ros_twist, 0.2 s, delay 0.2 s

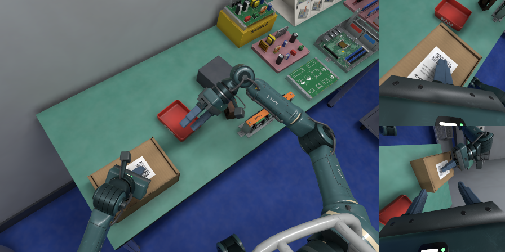R 528 -96 211, -9 84 -54, -5 53 84, 77. L 506 86 108, 37 -53 -76, -82 -58 0, 0. Base. Camera 224 169 970, 35 -30 -89, -52 -85 9

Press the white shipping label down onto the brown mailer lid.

right_twist: {linear: {x: 0.000, y: 0.000, z: 0.000}, angular: {x: 0.00, y: 0.00, z: 0.00}}
right_gripper: {position: 0.077}
left_twist: {linear: {x: 0.001, y: -0.034, z: -0.030}, angular: {x: 0.00, y: 0.00, z: 0.00}}
left_gripper: {position: 0.001}
cmd_vel: {linear: {x: 0.000, y: 0.000}, angular: {z: 0.00}}
